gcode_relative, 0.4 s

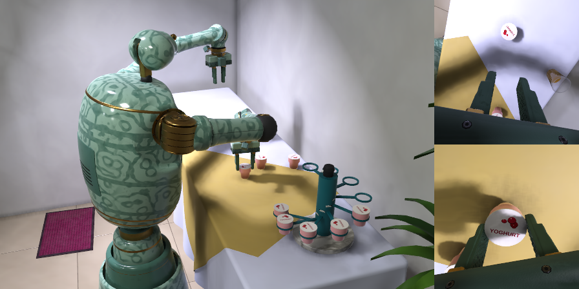R 496 24 47, 0 1 -100, -93 37 1, 51. L 595 382 306, 0 -1 -100, 100 -9 0, 30. Base. Camera -435 -1344 928, 46 78 -43, 86 -51 -2

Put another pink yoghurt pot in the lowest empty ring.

T1 G91 G1 X0.9 Y-6.9 Z15.9 A0.0 B0.0 C0.0 S48.6
